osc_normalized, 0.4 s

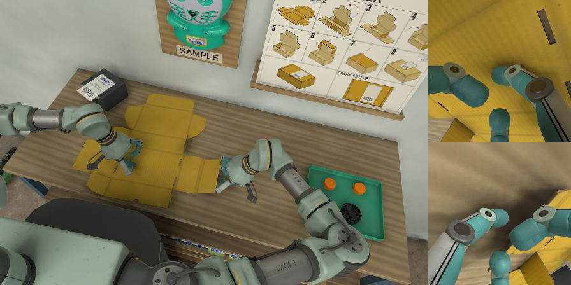R 432 -259 12, -1 45 -89, -1 89 45, 10, tips 0 1 146, 16 10 108, -16 10 108. L 429 47 15, 1 -31 -95, -1 95 -31, 9, tips 0 0 146, 17 -10 108, -16 -9 109. Base. Camera 13 -274 884, 54 7 -84, 19 -98 4

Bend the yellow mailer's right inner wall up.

[-0.002, 0.138, 0.085, 0.000, 0.000, 0.000, 0.87, 0.000, 0.000, 0.000, 0.000, 0.000, 0.000, 0.000, 0.000, 0.000, 0.001, -0.001, 0.009, 0.000, 0.000, 0.000, 0.64, 0.000, -0.006, 0.001, 0.000, 0.000, 0.000, 0.000, 0.000, 0.000, 0.000, 0.000, -0.001]
